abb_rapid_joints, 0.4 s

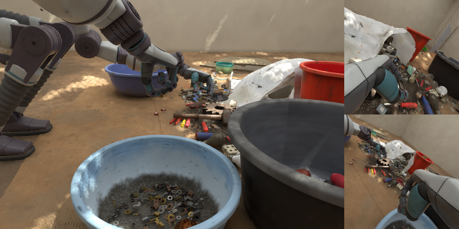R joints 99 77 -98 126 11 -29 64, 593 -263 280, 5 8 -100, 88 47 8, 0, tips 24 48 134, 27 70 136, 9 56 78. L joints 56 13 -2 73 73 -47 -6, 834 161 149, 5 -82 -58, -100 -8 2, 20, tips 22 -30 153, 23 -83 155, 9 -56 78. Torso joints 10. Camera 548 -975 512, 10 92 -38, 99 -10 2
T_ROB_R: MoveAbsJ [99.1,76.6,-97.8,126.5,11.2,-29.4,63.8], vmax, fine, tool0;
T_ROB_R: g_MoveTo 0.0;
T_ROB_R: Set_thumb [24.0,48.1,133.6];
T_ROB_R: Set_index [27.0,70.5,136.0];
T_ROB_R: Set_middle [8.9,55.5,78.2];
T_ROB_L: MoveAbsJ [56.1,13.3,-1.9,73.2,72.6,-47.1,-6.3], vmax, fine, tool0;
T_ROB_L: g_MoveTo 19.6;
T_ROB_L: Set_thumb [22.0,-29.7,153.4];
T_ROB_L: Set_index [22.7,-83.2,154.9];
T_ROB_L: Set_middle [8.7,-56.1,78.3];
Set_torso [10.0];

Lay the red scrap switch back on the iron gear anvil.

T_ROB_R: MoveAbsJ [92.1,84.1,-96.3,125.8,1.2,-31.1,78.8], vmax, fine, tool0;
T_ROB_R: Set_thumb [25.8,54.7,130.0];
T_ROB_R: Set_index [28.0,64.9,133.1];
T_ROB_R: Set_middle [8.9,55.5,78.1];
T_ROB_L: MoveAbsJ [59.0,12.8,-0.8,66.5,70.0,-41.6,-7.6], vmax, fine, tool0;
T_ROB_L: g_MoveTo 4.3;
T_ROB_L: Set_thumb [22.5,-38.1,151.3];
T_ROB_L: Set_index [23.7,-73.5,152.8];
T_ROB_L: Set_middle [8.7,-56.1,78.2];
